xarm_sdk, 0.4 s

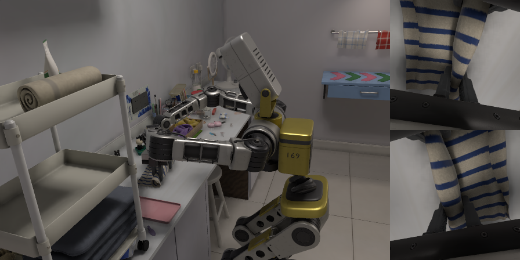R 490 7 776, 0 0 -100, 99 12 0, 28. L 476 116 777, 0 0 -100, -99 -12 0, 15. Base. Camera -159 1219 1492, 35 -86 -37, -93 -36 -6
right.set_servo_cartesian([489.9, 7.1, 776.4, -180.0, 0.0, 97.0])
right.set_gripper_position(216)
left.set_servo_cartesian([476.0, 115.5, 776.5, -179.9, -0.2, -83.0])
left.set_gripper_position(119)
base.move(0.0, 0.0, 0.0)

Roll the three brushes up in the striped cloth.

right.set_servo_cartesian([484.8, 6.2, 798.5, -180.0, 0.0, 97.0])
right.set_gripper_position(200)
left.set_servo_cartesian([472.4, 115.3, 798.9, -180.0, -0.1, -83.0])
left.set_gripper_position(81)
